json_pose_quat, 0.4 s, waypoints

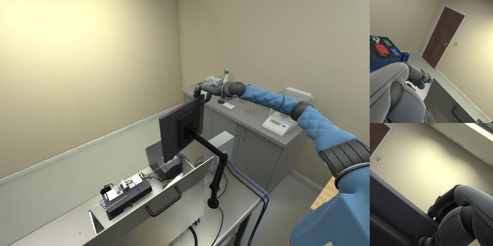R 473 -693 1497, 50 -28 -82, 68 -46 57, 26, tips 17 25 124, 25 67 125, 6 67 125, -15 69 121. L 406 99 1642, 23 -84 -49, -96 -29 6, 96, tips 17 13 122, 29 -106 124, 6 -107 125, -18 -107 121. Camera 418 115 1932, 14 -80 -59, -99 -13 -5
{"right": {"position": [0.473, -0.693, 1.497], "rotation": [0.254, 0.838, 0.455, 0.160], "gripper": 0.026, "thumb": [0.017, 0.025, 0.124], "index": [0.025, 0.067, 0.125], "middle": [0.006, 0.067, 0.125], "ring": [-0.015, 0.069, 0.121]}, "left": {"position": [0.406, 0.099, 1.642], "rotation": [0.322, 0.701, -0.501, 0.391], "gripper": 0.096, "thumb": [0.017, 0.013, 0.122], "index": [0.029, -0.106, 0.124], "middle": [0.006, -0.107, 0.125], "ring": [-0.018, -0.107, 0.121]}}

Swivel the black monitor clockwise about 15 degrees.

{"right": {"position": [0.465, -0.691, 1.497], "rotation": [0.258, 0.852, 0.429, 0.153], "gripper": 0.020, "thumb": [0.017, 0.031, 0.124], "index": [0.025, 0.068, 0.125], "middle": [0.006, 0.066, 0.125]}, "left": {"rotation": [0.322, 0.701, -0.501, 0.392]}}
